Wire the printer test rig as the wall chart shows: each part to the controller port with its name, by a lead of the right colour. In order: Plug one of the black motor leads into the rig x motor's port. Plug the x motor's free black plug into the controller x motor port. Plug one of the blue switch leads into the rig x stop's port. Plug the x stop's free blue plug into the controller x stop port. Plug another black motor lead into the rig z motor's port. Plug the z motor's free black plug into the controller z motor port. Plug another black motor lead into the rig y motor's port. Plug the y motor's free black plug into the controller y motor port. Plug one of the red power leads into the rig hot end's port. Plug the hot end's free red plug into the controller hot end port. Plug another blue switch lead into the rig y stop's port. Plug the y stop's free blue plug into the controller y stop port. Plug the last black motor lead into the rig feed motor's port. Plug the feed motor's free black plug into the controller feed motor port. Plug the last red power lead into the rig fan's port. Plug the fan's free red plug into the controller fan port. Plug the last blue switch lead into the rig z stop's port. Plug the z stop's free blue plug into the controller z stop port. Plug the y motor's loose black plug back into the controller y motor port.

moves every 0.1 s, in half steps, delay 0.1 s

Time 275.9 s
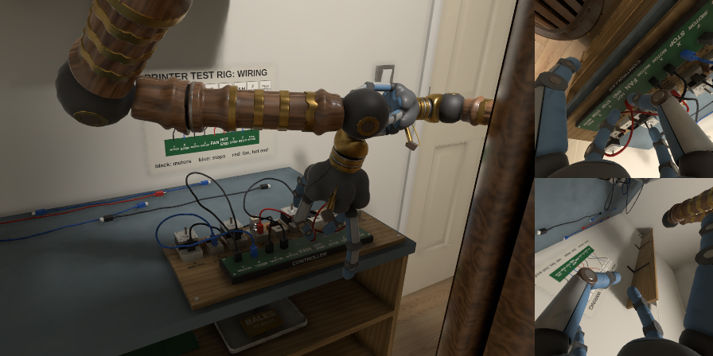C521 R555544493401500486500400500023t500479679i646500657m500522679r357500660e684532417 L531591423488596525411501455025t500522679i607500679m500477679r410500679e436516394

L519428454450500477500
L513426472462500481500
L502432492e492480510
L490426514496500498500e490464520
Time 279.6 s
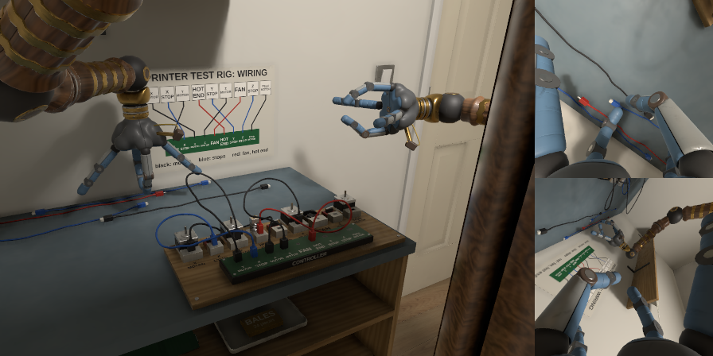C521 R555544493401500486500400500023t500479679i646500657m500522679r357500660e684532417 L421592481501600498553498415015t500518679i644500659m500483678r354500657e418510377

L482504516504484504500
L496498504
hold
hold
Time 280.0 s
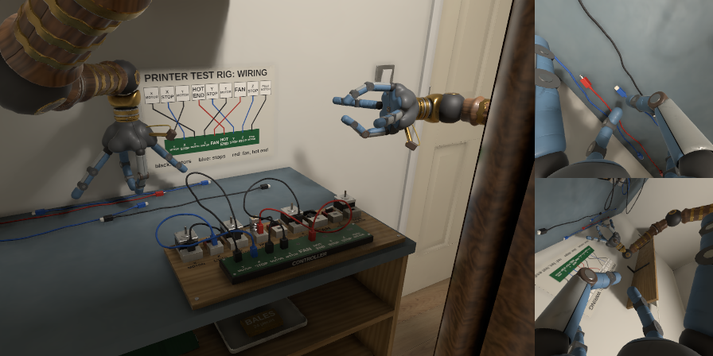C521 R555544493401500486500400500023t500479679i646500657m500522679r357500660e684532417 L415594485500600499565499424015t500518679i644500659m500483678r354500657e421509382

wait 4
L500498498
hold
hold
L502516498t500503500m500497500
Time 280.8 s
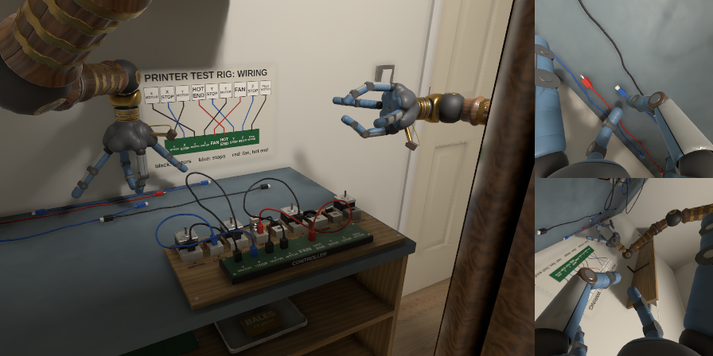C521 R555544493401500486500400500023t500479679i646500657m500522679r357500660e684532417 L415593485500600500564500423015t500518679i644500659m500483678r354500657e420509381

L504532498
L504540498
L502536500
L500530498
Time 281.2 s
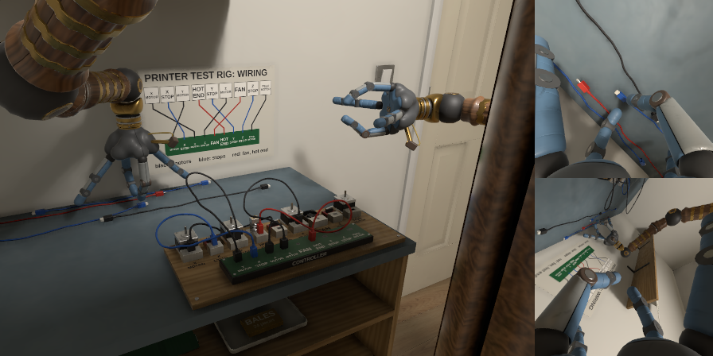C521 R555544493401500486500400500023t500479679i646500657m500522679r357500660e684532417 L416601486500600500564500423020t500520679i644500659m500480678r354500657e424512383

L500520496
L500512496
L500506496
L500502498
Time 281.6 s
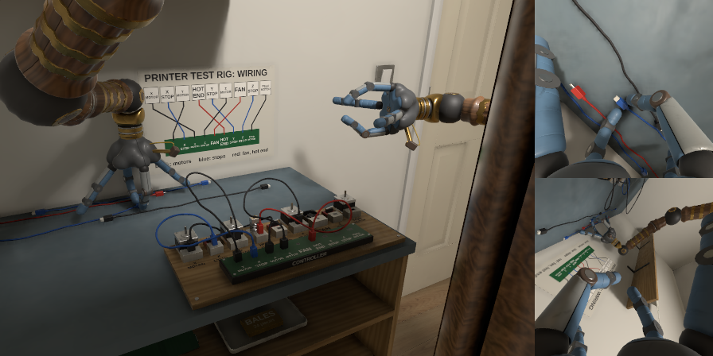C521 R555544493401500486500400500023t500479679i646500657m500522679r357500660e684532417 L416605486500600500564500423021t500520679i644500659m500480678r354500657e425514383

hold
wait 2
Lt500495500m500504500
hold
Lt500495500m500504500
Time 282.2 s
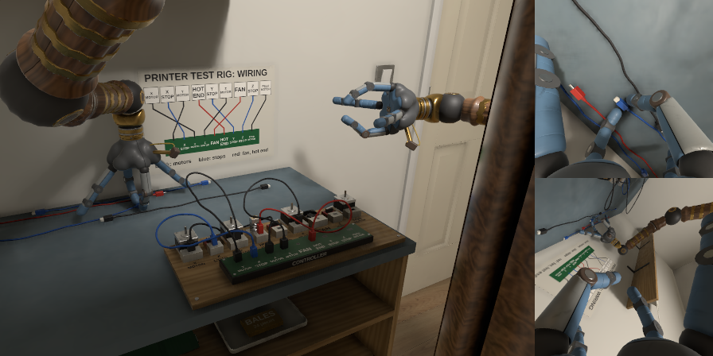C521 R555544493401500486500400500023t500479679i646500657m500522679r357500660e684532417 L416605486500600500564500423017t500518679i644500659m500481679r354500657e425514383

Lt500495500m500505500
Lt500495500m500505500
Lt500495500m500505500
L498500496t500497498i501500499m500504497r501500501
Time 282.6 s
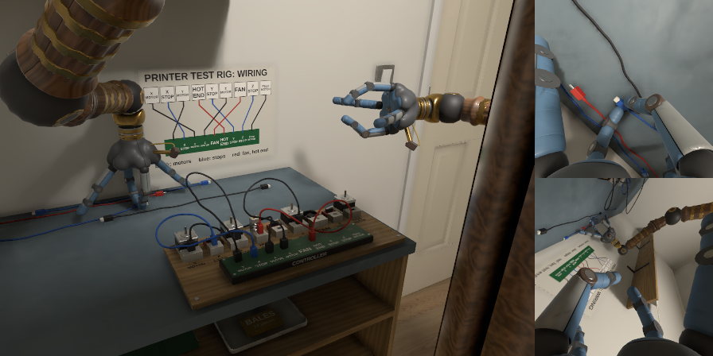C521 R555544493401500486500400500023t500479679i646500657m500522679r357500660e684532417 L416605486500600500564500423008t500513680i644500659m500485680r354500657e425514383

L498502496t500494495i498500501m500510493r506500505
L498504498t500490493i494500505m500515490r507500506
L500504498i492500506r508500506
Lt500491495i493500505r508500506
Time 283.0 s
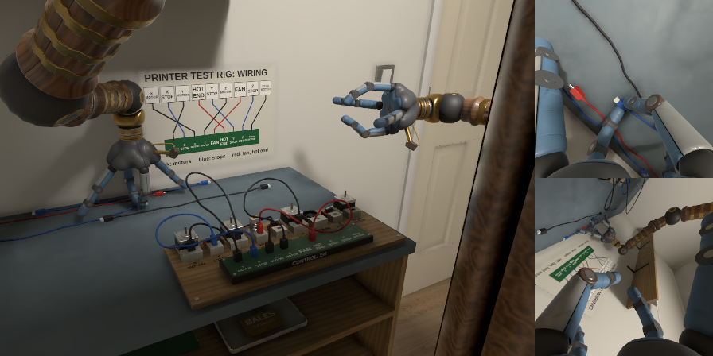C521 R555544493401500486500400500023t500479679i646500657m500522679r357500660e684532417 L416605486500600500564500423006t500512678i638500665m500486678r359500662e425514383

Li495500503r508500506
L500504498i499500501r508500505
Lr508500505
Li503500498r508500505
